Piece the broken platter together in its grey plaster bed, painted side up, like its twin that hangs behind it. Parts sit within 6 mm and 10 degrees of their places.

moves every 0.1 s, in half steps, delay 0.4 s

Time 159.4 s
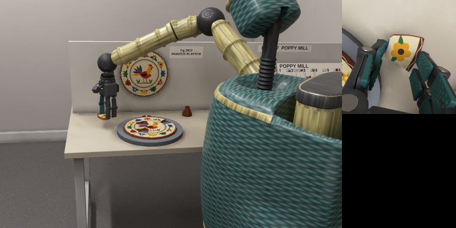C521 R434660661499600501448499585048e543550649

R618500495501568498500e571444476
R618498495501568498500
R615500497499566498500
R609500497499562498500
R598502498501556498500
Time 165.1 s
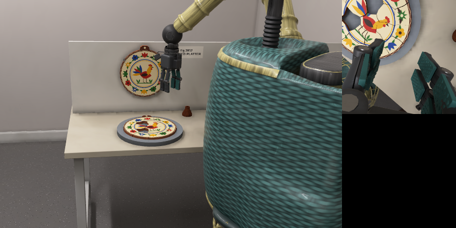C521 R502625660500600500573500569054e587488634

R498458499e500460500
R498460499e500460500
R500462500e500460500
R501462498e500460500
R501458498e500460500
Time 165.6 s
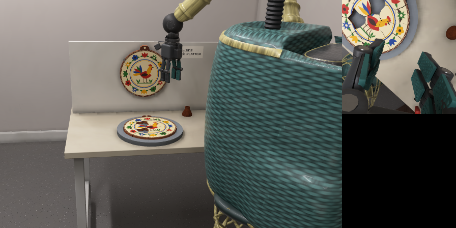C521 R502613660500600500573500569054e588477633

R500458500e500460500
R498462499e499460502
R498460499e499460502
R500458500e501458498
R501460498e501460498
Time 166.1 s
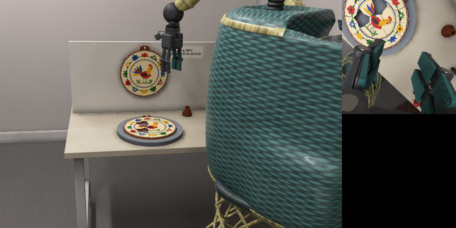C521 R502602660500600500573500569054e588466633

R501460498e500462500
R500460500e500460500
R498460499e500460500
R499462498e500462500
R501464498e500462500
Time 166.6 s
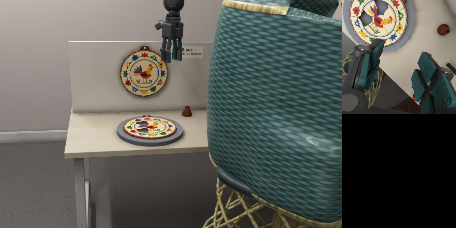C521 R502591660500600500573500569054e587454633

R500462500e500462500
R500460500e500462500
R500460500e500462500
R501462498e500462500
R499464498e499462502
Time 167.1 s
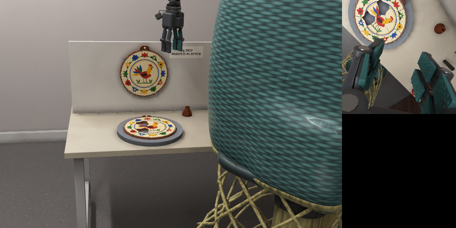C521 R502581660500600500573500569054e587444634

R498468499e495462503
R500472500e493466504
R501480498e497476503
R501488498e500488500
Re500496500
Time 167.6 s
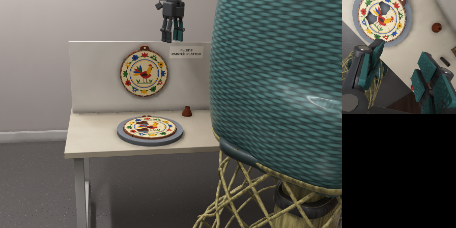C521 R502570660500600500573500569054e587433634

hold
hold
hold
B504500501
B512500503
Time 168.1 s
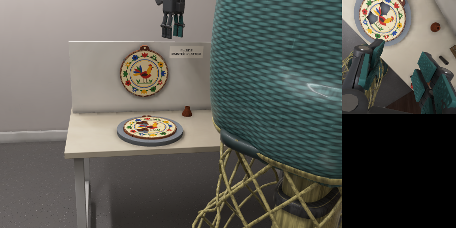C521 R502567660500600500573500569054e586427634

B523500502
B534500500
B543499499
B551499501
B556499505
B558499506
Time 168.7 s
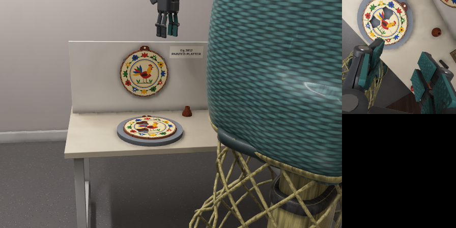C521 R494566661500600501571500571054e579427638

B558499507
B556498509
R502498499 B551498509
B543498510
B534498509
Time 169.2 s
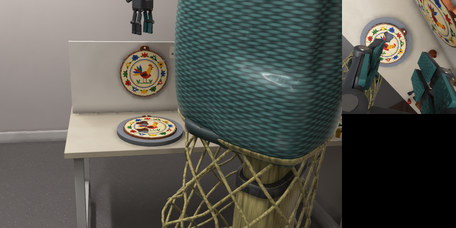C521 R465567676500600500568500573054e552427656

B523498508
B511498506
hold
hold
hold
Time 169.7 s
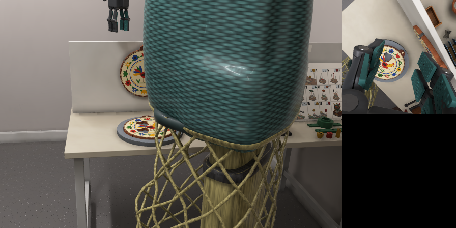C521 R440567690501600500566500575054e527428671

hold
hold
hold
hold
hold
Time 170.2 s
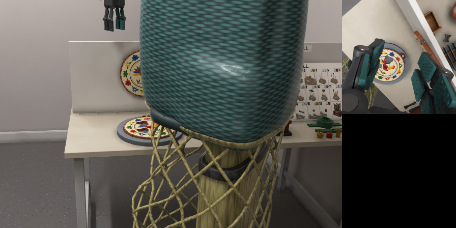C521 R436566689500600500565500576054e523427673

hold
B500500500
Re513510514
Re528526533
Re538536544
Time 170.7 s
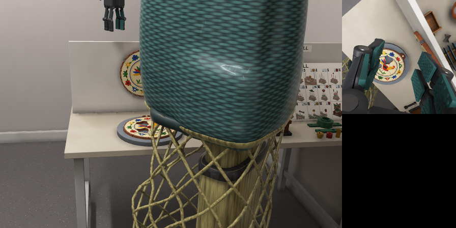C521 R436567690500600500565500576054e523427673

Re539540546
Re537542548
Re537546546
Re535548545
Re535552545
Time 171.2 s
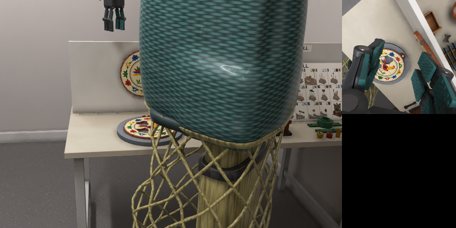C521 R436567690500600500565500576054e528432679

Re534552543
Re530556542
Re529556539
Re524552532
hold
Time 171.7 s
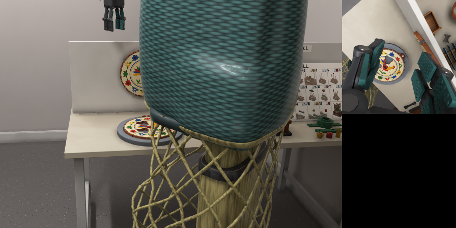C521 R436566690500600500565500576054e538445691

hold
R499498498
hold
hold
R492500512500500500506
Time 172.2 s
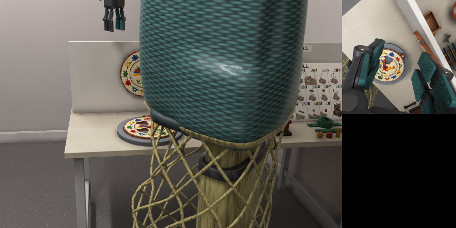C521 R436567690500600500565500576054e545458700

R480500528e486508506
R461498551500498500500e472514511
R445500572e456518511
R434502588500498500500e445520510
R431500593e440522508
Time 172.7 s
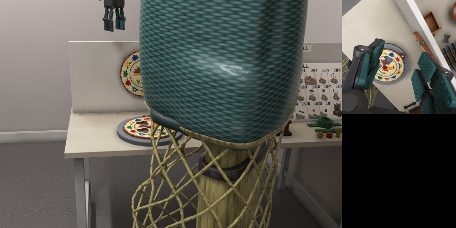C521 R436567691500600500565500576056e544458700

R430500595502498501500e436524507
R431504591502496501500e434528507
R437520584e433536508
R447542572501498502500
R466566549
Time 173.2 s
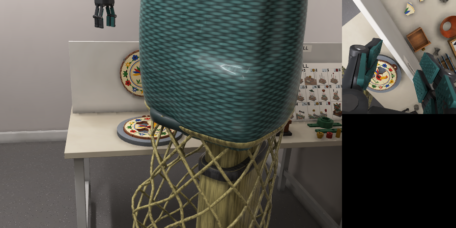C521 R421567711501600499564500577060e531463703

R480580526
R492582508e475538510
R498582499e482540512
R501584496e485538510
R501580498e481534507
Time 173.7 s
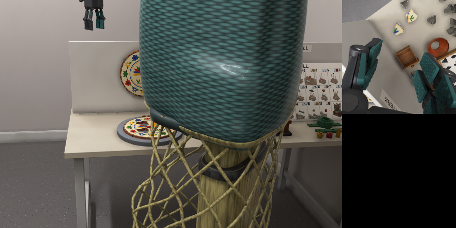C521 R405576732500600499562500578060e514473705

R501562498e486528506
R501540498e493520504
R502518499
hold
hold
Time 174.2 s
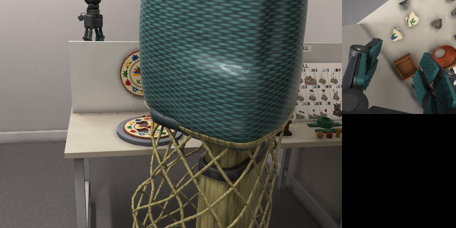C521 R404599733500600500562500578060e507484707

hold
R499514498500500500496
R499530498
R500554500
R500570500e478536504
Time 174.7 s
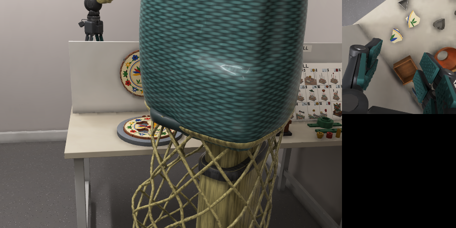C521 R404604733500600500562500578060e506487708

R499578498e479546507
R499580498e478546504
R501580498e477544502
R501580498e477548502
R501580498e477552502
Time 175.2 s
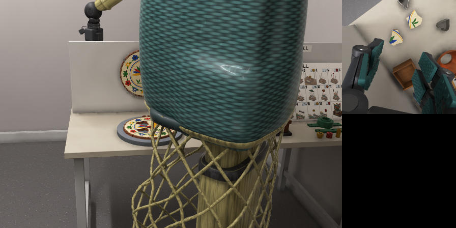C521 R404615733500600500562500578056e502492708

R500578500e477550500
R500578500e478550498
R500578500e476554497
R501580498e478556496
R501574498e478556496
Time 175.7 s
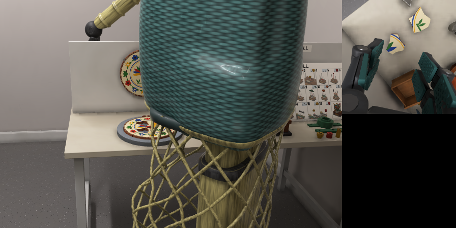C521 R404638733500600500562500578056e496506709

R501558498e485544496
R500538500
R501516498
hold
R501498498
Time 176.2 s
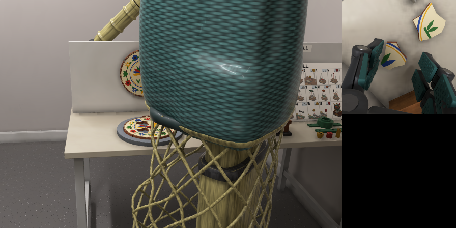C521 R404660733500600499562500578056e490521708

hold
R500502500
R498510499
R495518496
R497520495
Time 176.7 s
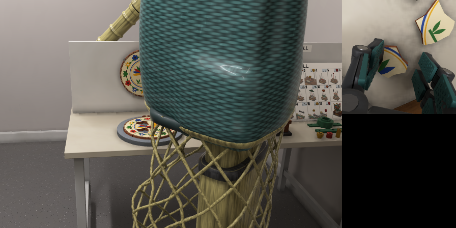C521 R404665733500600500562500578056e488525708

R499518498
R498510499
R499502498500500500483
hold
hold
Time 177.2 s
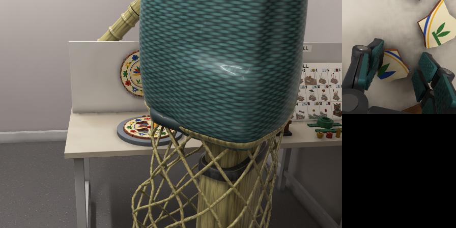C521 R404669732500600500562500578056e487527707

hold
hold
R500500500500500500492
hold
hold
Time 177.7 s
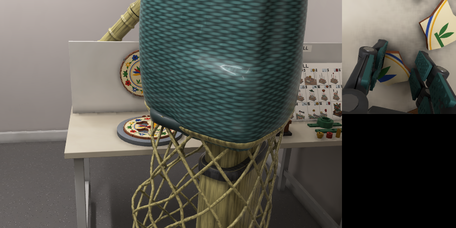C521 R404670732500600500562500578045e486528707

R501496498
R501482498
R498470499
R498476499
R501490498
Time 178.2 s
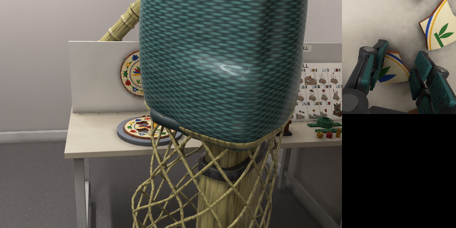C521 R404670732500600500562500578045e486529707

hold
hold
R500480500
R501458498e513472506
R499446498e519468507
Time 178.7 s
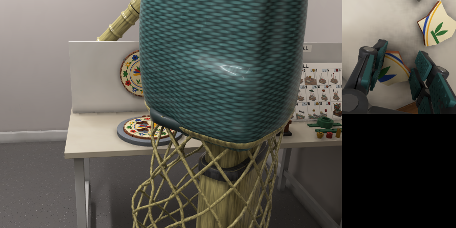C521 R404666732500600500562500578045e487525707

R501440498
R500416500
R498388499e530424504
R499374498e536424504
R501372498e537424500
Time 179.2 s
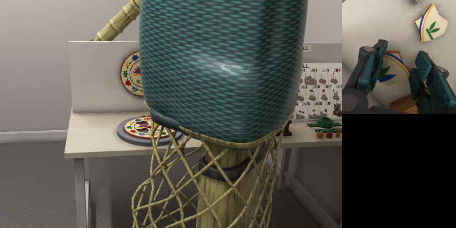C521 R404657732500600500562500578045e489520708

R501374498e536428498
R498374499e535432495
R498374499e533434493
R499374498e532436490
R499372498e532442490
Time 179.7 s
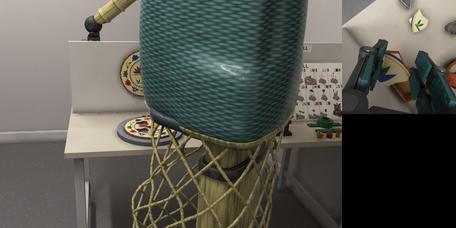C521 R404626732499600500562500578045e498500709

R501376496501498498500e532446488
R509378484501496498500e537444487
R519386468498494499500
R539412440498488499500
R557444414500484500500e571456493
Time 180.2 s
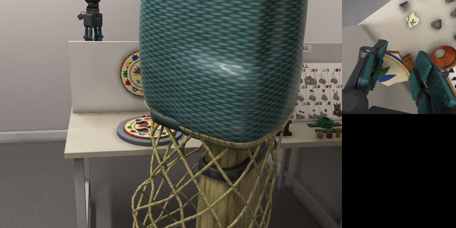C521 R404592732499600500562500578045e508482707

R565472402501482498500e574470496
R568492398499480498500e568478496
R568502396499478498500e563484497
R568504396498478499500e561490498
R570518399498480499500e552496498
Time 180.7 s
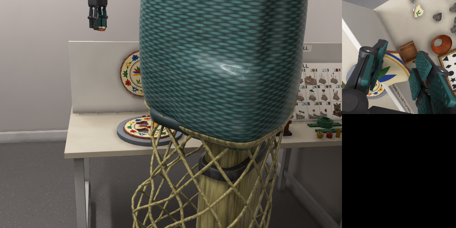C521 R414569717499600501554500584045e524467704

R570536403499484498500e541502501
R562562420499488498500e523516508
R553588436498492499500
R544604452498496499500
R541610464498498499500e478538519
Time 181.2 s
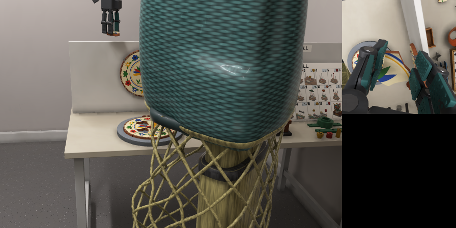C521 R434571690499600501536499593045e541463703

R538612467e473544522
R538612469e467546520
R538612469e460546518
R536612466e456552517
R536610466e454558516
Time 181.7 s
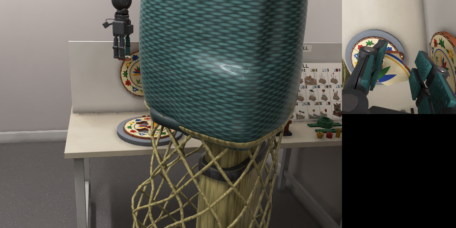C521 R447597675500600500531500595045e541469706

R538610469e461568520
R538612469e463578521
R538612469e464588517
R535608472e471592515
R532598476e480586513
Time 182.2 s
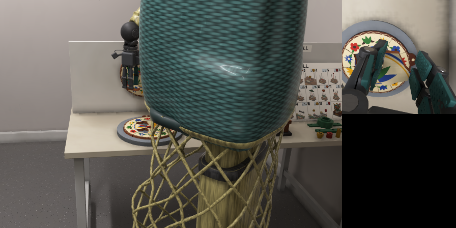C521 R458629667500600500531500595045e529483711

R519572483e485564508
R508544492
R503518497
R501504498
hold
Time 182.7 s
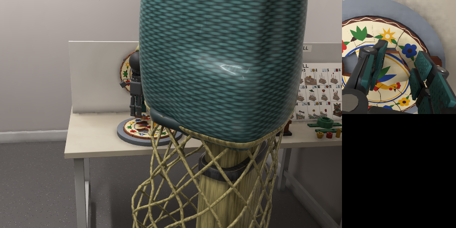C521 R467659659500600500531500595045e520506716

hold
R501500498500496500500
R503502497500492500500
R503508497
R501512498
R500512500
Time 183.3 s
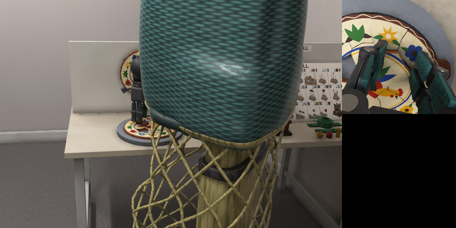C521 R468662659500600500531500595045e518512716

R500508500
hold
hold
hold
R501500498500498500510
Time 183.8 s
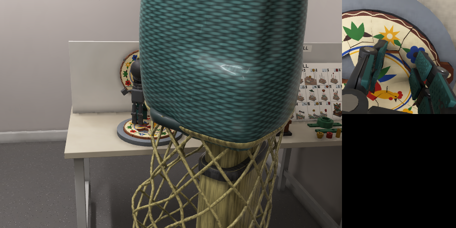C521 R468665658500600500528500596045e517513716

R501500498500498500506
hold
hold
R498490499
R498472501
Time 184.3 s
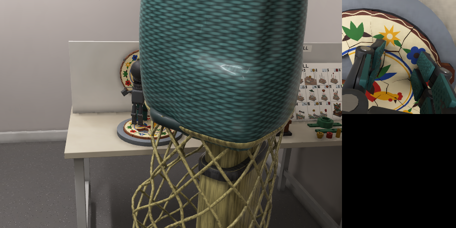C521 R468665658500600500527500596055e517514716

R490446507500500500515
R479416517
R468396524e524406488
R463386527e530402483
R460384531e531406479
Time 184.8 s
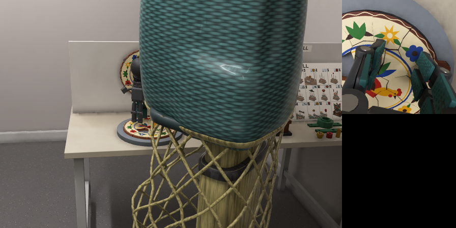C521 R468661659500600500527500596051e517511716

R458382532e534412476
R458382532e536422475
R460382531e540432476
R460382531e543442479
R460382532e541452480
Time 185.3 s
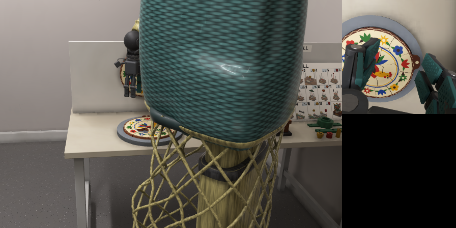C521 R459632666499600500527500596066e525487712

R459382534e537456479
R457384534e530462481
R453390541501502498500e521470485
R449400556501504498500e508476488
R442422573500506500500e492486492
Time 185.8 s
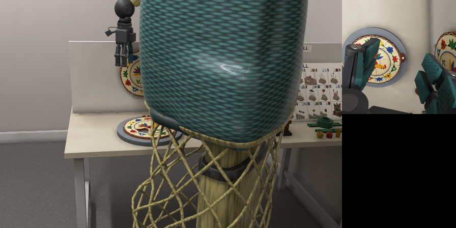C521 R448599675499600500527500596066e538470706

R437450593500508500500e473498499
R436476605500508500500e459510505
R434492610500510500500e450516507
R436498611502512501500e444522507
R438500610502512501500e440524506
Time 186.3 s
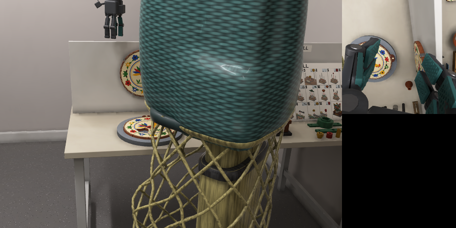C521 R434573691500600500530500595066e542462703

R438500610502510501500e436528507
R437502609504510501500e430532505
R439520608504512501500e426540506
R444544599502510501500e426552506
R456574577502508501500e431562508
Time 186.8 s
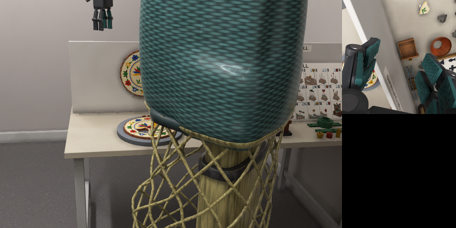C521 R417571721500600499540501592066e528467704

R473604546e447566510
R488622520e462562510
R496628505e472564511
R501628498
R501628498
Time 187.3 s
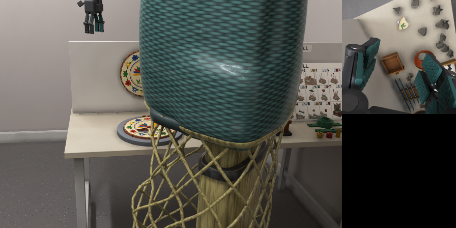C521 R402583746501600499547501588066e508480706

R501630498e474570505
R501628498e472578505
R501628498e469578500
R499628496e468584497
R501626496
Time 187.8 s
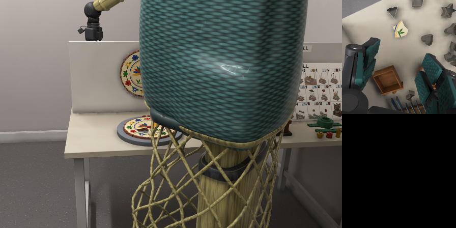C521 R401618748501600499547500588066e498498708

R502622499
R501600498
R501570498
R501536498
R501512498
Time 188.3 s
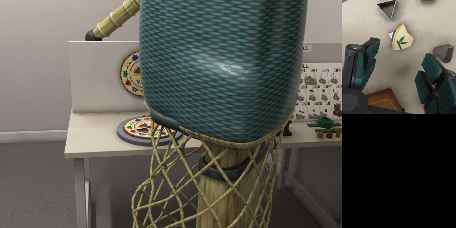C521 R401653748501600499548500588066e489520708

hold
hold
hold
R499510498500502500500
R497518497e499522498
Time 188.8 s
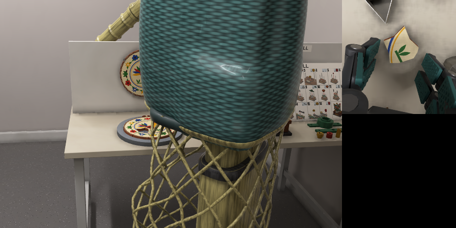C521 R401666748500600500547500588066e485532706

R497520497
R498514499
R501510498
R500502500502500501483
hold
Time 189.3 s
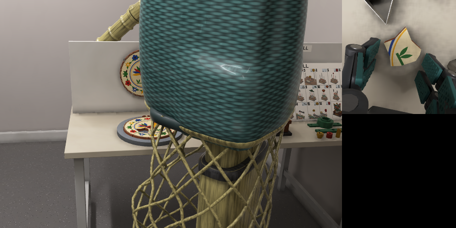C521 R401669747500600500548500588066e484535705

R499498498500500500500
hold
hold
R500498500500500500492
hold
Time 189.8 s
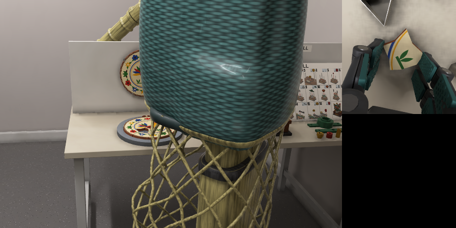C521 R401671748500600500548500588055e484536705

hold
R501496498
R501482498
R501468498
R501476498
R500490500
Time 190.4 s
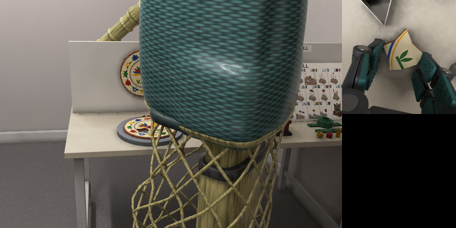C521 R401671748500600500548500588055e484537705

hold
hold
R499480498
R499458498
R501446498
